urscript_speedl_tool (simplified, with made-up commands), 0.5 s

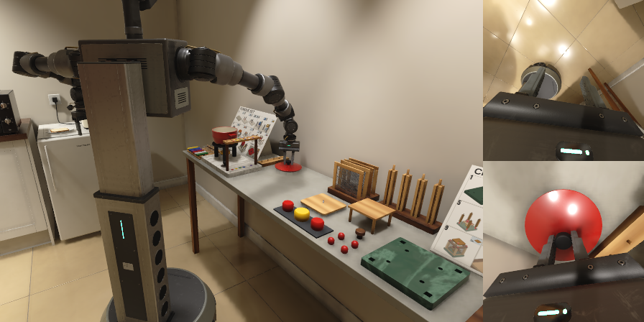R 262 554 1539, 0 100 0, -98 0 22, 29. L -870 395 1608, 0 100 0, 51 0 86, 68. Base. Camera 587, 0 33 94, 100 0 0

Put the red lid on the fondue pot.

right: speedl(in_tool([0.000, 0.003, -0.084, 0.00, 0.00, 0.00]), a=5)
right: rq_move(255)
left: speedl(in_tool([0.000, 0.000, 0.000, 0.00, 0.00, 0.00]), a=5)
left: rq_move(96)
set_base([0.000, 0.000, 0.000])
